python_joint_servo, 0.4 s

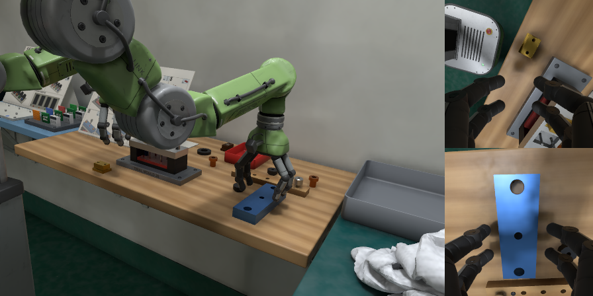R joints 23 -27 55 75 133 130 31, 395 -333 50, 0 0 -100, 21 98 0, 70, tips 19 -43 146, 18 43 147, -18 43 147, -18 -43 147. L joints -23 -33 68 76 57 -144 -85, 385 67 110, 0 0 -100, 96 27 0, 35, tips 18 26 147, 18 -26 147, -18 -26 147, -18 26 146. Torso joints 761. Base. Camera -333 -485 388, 89 32 -32, 36 -93 7
right.servo_j([0.409, -0.464, 0.962, 1.309, 2.318, 2.276, 0.545])
right.gripper.move(0.070)
right.move_thumb(0.019, -0.043, 0.146)
right.move_index(0.018, 0.043, 0.147)
right.move_middle(-0.018, 0.043, 0.147)
right.move_ring(-0.018, -0.043, 0.147)
left.servo_j([-0.405, -0.581, 1.181, 1.332, 0.990, -2.509, -1.477])
left.gripper.move(0.035)
left.move_thumb(0.018, 0.026, 0.147)
left.move_index(0.018, -0.026, 0.147)
left.move_middle(-0.018, -0.026, 0.147)
left.move_ring(-0.018, 0.026, 0.146)
torso.move(0.761)
base.move(0.000, 0.000, 0.000)

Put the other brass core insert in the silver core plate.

right.servo_j([0.408, -0.465, 0.963, 1.309, 2.317, 2.276, 0.545])
right.move_ring(-0.018, -0.043, 0.146)
left.servo_j([-0.312, -0.545, 1.047, 1.424, 0.987, -2.502, -1.892])
left.gripper.move(0.036)
left.move_thumb(0.018, 0.026, 0.146)
left.move_index(0.018, -0.026, 0.146)
